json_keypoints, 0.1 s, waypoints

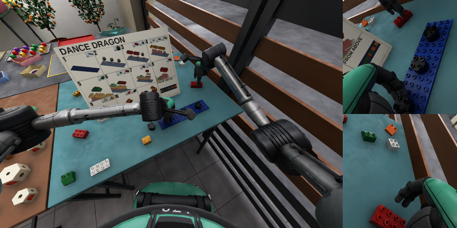R 677 -108 822, 0 0 -100, 100 0 0, 54, tips 15 12 124, 24 81 125, 7 81 125, -10 40 66, -22 40 59. L 438 34 807, 0 0 -100, -98 18 0, 25, tips 15 -25 124, 24 -64 125, 7 -65 125, -10 -43 56, -22 -42 51. Base. Head 3 44. Camera 161 4 1226, 57 4 -82, 5 -100 -1
{"right": {"points": [677.2, -107.7, 942.4, 639.8, -107.8, 822.5, 713.8, -107.8, 822.3], "thumb": [15.5, 12.2, 124.5], "index": [24.0, 81.1, 125.3], "middle": [6.5, 81.3, 125.2], "ring": [-9.8, 40.4, 66.0], "little": [-21.7, 39.6, 59.0]}, "left": {"points": [437.4, 33.5, 927.2, 415.9, 38.1, 807.2, 460.0, 29.8, 807.3], "thumb": [14.5, -24.8, 123.9], "index": [23.9, -63.9, 124.8], "middle": [6.5, -65.3, 124.6], "ring": [-10.3, -43.0, 56.1], "little": [-21.9, -41.7, 50.5]}, "base": [0.0, 0.0, 0.000], "head": [0.052, 0.768]}

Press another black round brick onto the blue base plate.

{"right": {"points": [677.1, -107.4, 922.9, 645.0, -107.0, 802.6, 711.1, -106.5, 803.2], "thumb": [15.5, 16.2, 124.5], "index": [24.0, 76.1, 125.3], "middle": [6.6, 76.3, 125.2], "ring": [-9.9, 40.3, 65.4], "little": [-21.5, 39.5, 58.4]}, "left": {"points": [438.1, 33.5, 926.9, 415.3, 38.6, 806.9, 460.8, 29.5, 806.8], "thumb": [14.5, -24.3, 123.9], "index": [23.8, -64.6, 124.9], "middle": [6.4, -66.1, 124.5], "ring": [-10.6, -42.5, 55.7], "little": [-21.5, -41.7, 50.5]}, "base": [0.0, 0.2, 0.000], "head": [0.053, 0.753]}
